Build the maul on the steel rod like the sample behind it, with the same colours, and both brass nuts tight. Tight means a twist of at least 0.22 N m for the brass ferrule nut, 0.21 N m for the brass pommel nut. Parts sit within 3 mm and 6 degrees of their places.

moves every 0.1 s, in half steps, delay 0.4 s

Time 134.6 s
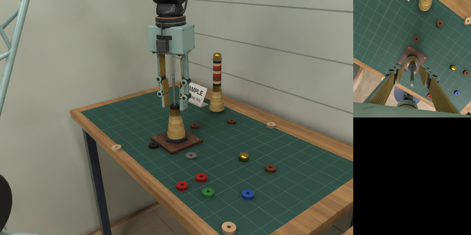C525 R496596498500600500586500450054e452434422

R438504456498500501503
R425522481
R417538501
R413546511
R411548512
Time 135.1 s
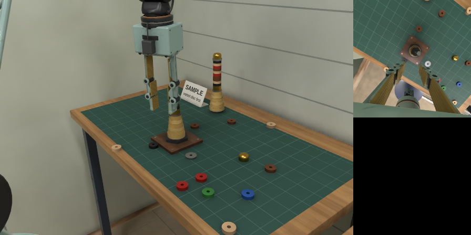C525 R485594485501600501586500450054e444427410

R410548515499498503500
R414552515
R424554513
R441556510
R463548506
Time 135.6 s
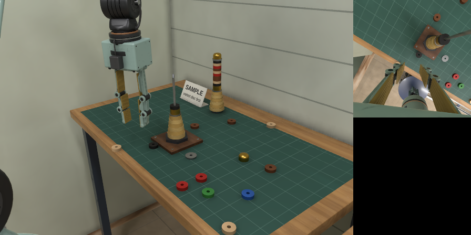C525 R461606487501600499587498450057e435429419

R484532503
R496516502
hold
hold
hold
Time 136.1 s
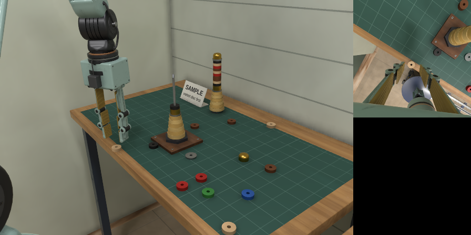C525 R447619489501600499587499450057e431434430

R500512500
R500522500
R500532500
R500532500
R501524502
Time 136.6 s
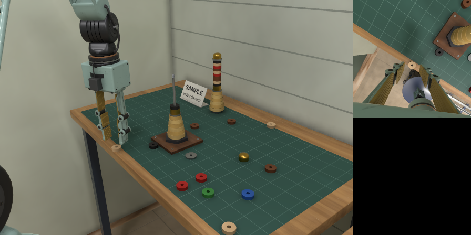C525 R447620489500600500587500450057e432434431

R500514500
hold
R500502500
hold
R500500500502500499462
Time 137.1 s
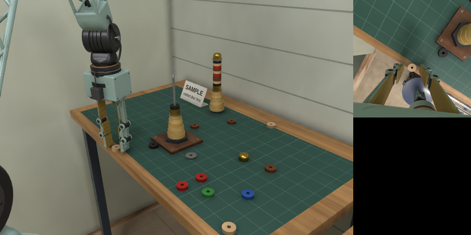C525 R447627489500600499587500450057e434438437

hold
hold
hold
hold
hold
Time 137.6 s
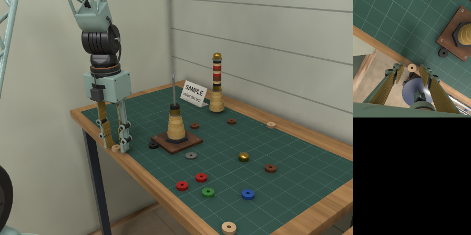C525 R447627489500600500587500450050e434438437

hold
hold
hold
hold
R500486500
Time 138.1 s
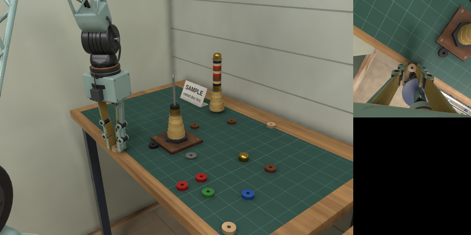C525 R447627489500600500587500450030e434438437

R500468500
R507442501
R518422505
R534408507
R549408511
R559410513
R560412512
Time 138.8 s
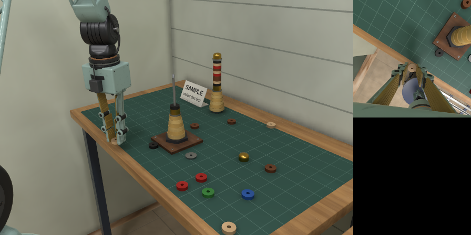C525 R449616489500600501587500450030e432432427

R560412512
R560410512
R561412514
R561414514
R568420515
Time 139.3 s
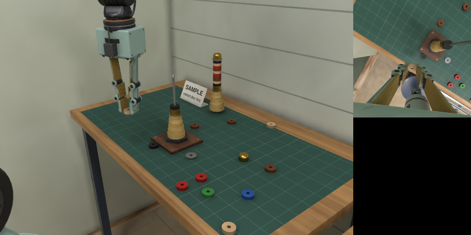C525 R464590492499600501587501450030e434425411

R580432516
R588458519
R587480517499502498500
R568498515
R542504509
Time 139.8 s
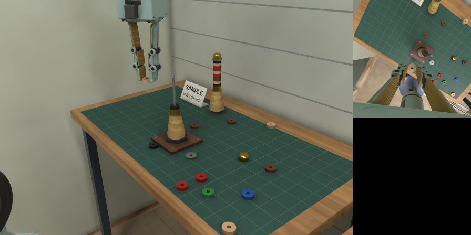C525 R482568496499600501587501450030e437423404

R520506504
hold
hold
hold
R501504502
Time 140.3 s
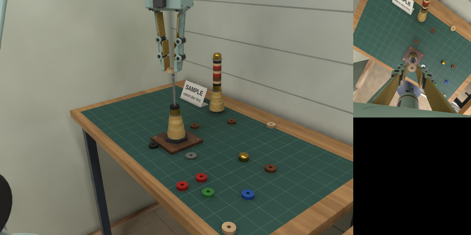C525 R497566499499600500586501449030e445426409

R501508502
R501510502
R500510500
R500514500
R500520500
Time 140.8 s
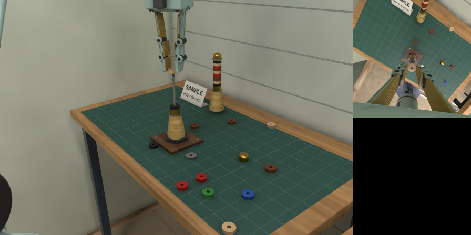C525 R497567499500600500586500449030e445426409

R500540500
R500562500
R500580500
R499582498500500500500
R500570500
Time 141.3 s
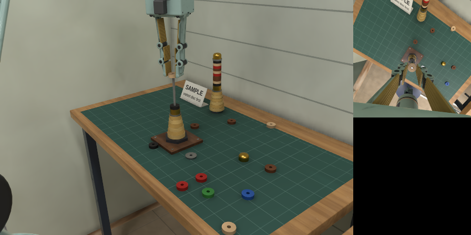C525 R497572499500600500586500449030e446427411

R500550500
R500530500
R500516500
R499506498
R499502498500500500523
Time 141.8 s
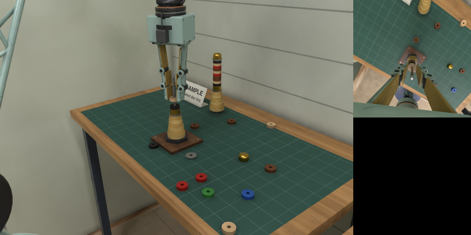C525 R497592499500600500586500449030e451433420

hold
hold
hold
hold
hold
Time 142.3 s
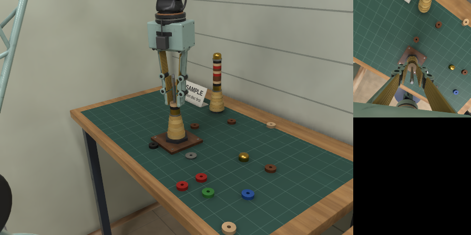C525 R497594499500600500586500449031e452433421

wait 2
R506496513
R515492528
R530488550
R540488568
R543508570500498500500
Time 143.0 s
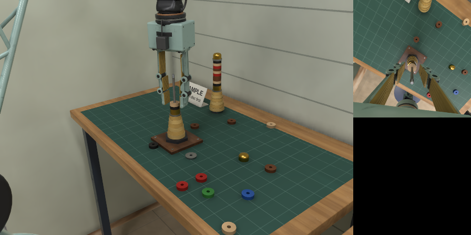C525 R497594499500600500586500449054e452434422

R540534563502498499503
R537566551502498499500
R532588540504496498500
R526596532504496498500
R519590522504496498500
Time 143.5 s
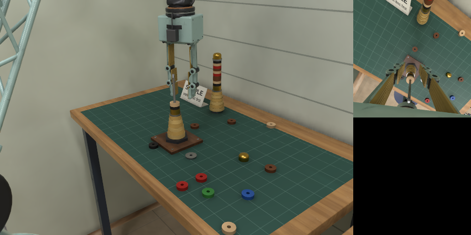C525 R506593514499600499587500450054e459442434

R513566514
R507540506
R500518500
hold
R500500500
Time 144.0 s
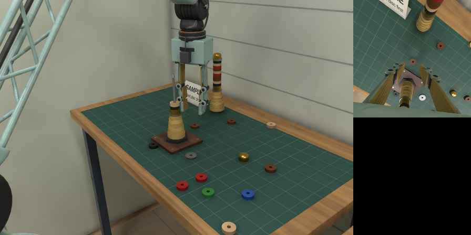C525 R513616524499600498588500453057e469456448

hold
R500502500
R500510500
R500522500
R502530499
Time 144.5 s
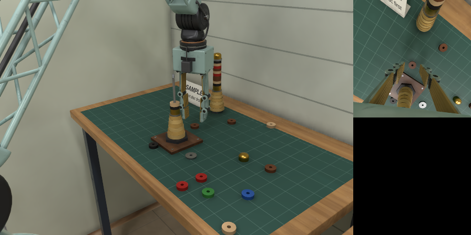C525 R514619524500600500588500453057e469457448

R502532499
R500526500
R500516500
R500504500
hold
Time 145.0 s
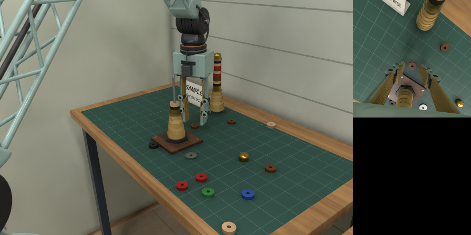C525 R514624524499600500588500453057e471460451

R500500500499500498462
R500500500
hold
hold
hold
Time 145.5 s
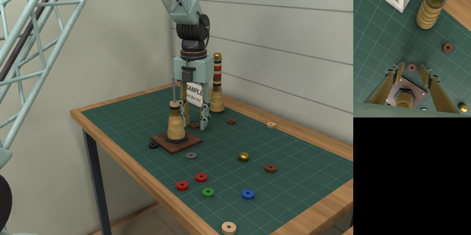C525 R514627524500600500588500453057e471461452

hold
hold
hold
hold
hold
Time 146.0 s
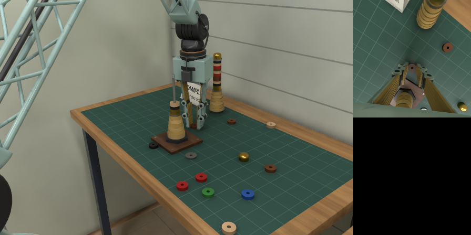C525 R514628524500600499588499453029e471461452

R500486500
R500466500
R497436497
R494414492
R491398484501502502500
R486396478
R484394474
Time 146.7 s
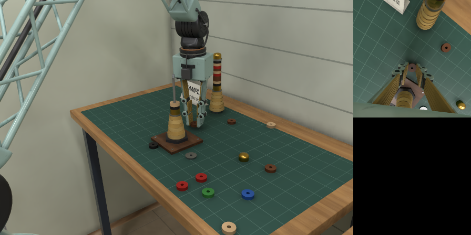C525 R514622524500600500588499453028e469457448

R482394475496502502500
R484394474
R481396473496502502500
R477400464
R471412456496502502500
